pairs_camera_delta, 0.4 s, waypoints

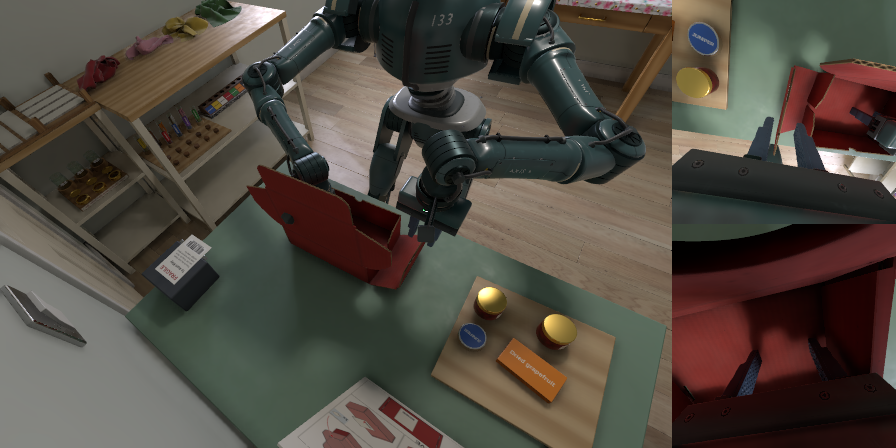R -25 13 859, 13 60 79, -83 -37 41, 66. L 167 21 645, 4 55 84, -83 -44 33, 30. Base. Camera 704, -14 -59 -80

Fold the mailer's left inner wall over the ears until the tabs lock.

R: position x=+2 y=+12 z=+16 rotation rx=+0.3 ry=+0.3 rz=+0.3 grip=+1 | L: position x=+56 y=+51 z=+6 rotation rx=+11.2 ry=-14.0 rz=+8.6 grip=-16 | base forward=+0 left=+0 turn_left=+0.0
